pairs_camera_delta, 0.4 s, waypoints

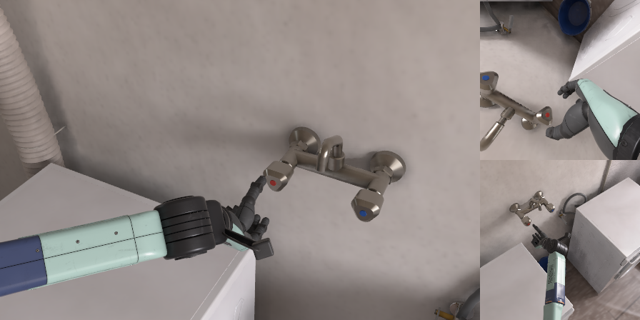R 35 76 912, 47 -54 70, 0 80 60, 76, tips 15 1 125, 24 92 126, 6 92 125, -10 40 66, -21 39 59. Camera 1667, 0 -80 -60

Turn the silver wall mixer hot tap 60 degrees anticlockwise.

position x=+5 y=-9 z=+9 rotation rx=+0.2 ry=+0.1 rz=+0.0 grip=-13 thumb thumb_x=+0 thumb_y=+9 thumb_z=+0 index index_x=+0 index_y=-7 index_z=+0 middle middle_x=+0 middle_y=-10 middle_z=+0 ring ring_x=+0 ring_y=+0 ring_z=+0 little little_x=+0 little_y=+0 little_z=+1
